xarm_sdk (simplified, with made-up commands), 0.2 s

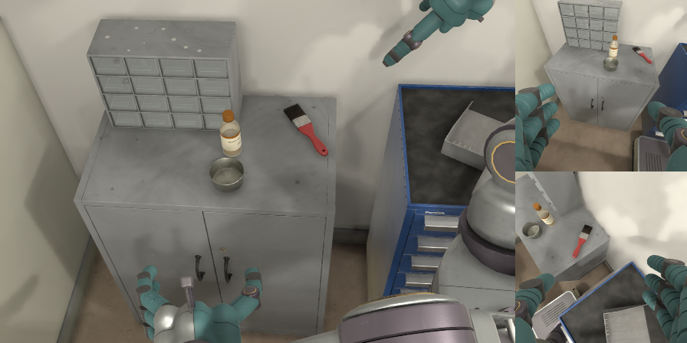R 204 -607 409, 40 -28 -87, -57 -82 1, 170, tips 0 -103 232, 37 95 234, 0 95 234, -37 95 234. L 634 26 275, 18 -83 -53, -97 -22 2, 170, tips 0 103 233, 37 -95 235, 0 -95 235, -37 -95 235. Camera 414 536 1317, 11 -61 -79, -99 -11 -5
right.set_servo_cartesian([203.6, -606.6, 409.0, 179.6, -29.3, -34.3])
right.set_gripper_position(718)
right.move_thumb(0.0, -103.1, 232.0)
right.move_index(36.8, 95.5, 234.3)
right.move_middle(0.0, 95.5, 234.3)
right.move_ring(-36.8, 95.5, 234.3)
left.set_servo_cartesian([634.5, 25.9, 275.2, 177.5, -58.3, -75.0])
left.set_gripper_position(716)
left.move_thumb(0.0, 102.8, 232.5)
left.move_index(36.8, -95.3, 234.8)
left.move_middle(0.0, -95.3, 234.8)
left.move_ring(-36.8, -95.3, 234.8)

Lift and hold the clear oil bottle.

right.set_servo_cartesian([230.3, -601.1, 403.2, 180.0, -27.5, -25.4])
right.set_gripper_position(644)
right.move_thumb(0.0, -95.1, 232.0)
right.move_index(36.9, 82.5, 234.3)
right.move_middle(0.0, 82.5, 234.3)
right.move_ring(-36.9, 82.5, 234.3)
left.set_servo_cartesian([642.3, -22.2, 263.0, 176.9, -60.3, -76.9])
left.set_gripper_position(651)
left.move_thumb(0.0, 95.8, 232.5)
left.move_index(36.9, -84.3, 234.8)
left.move_middle(0.0, -84.3, 234.8)
left.move_ring(-36.9, -84.3, 234.8)
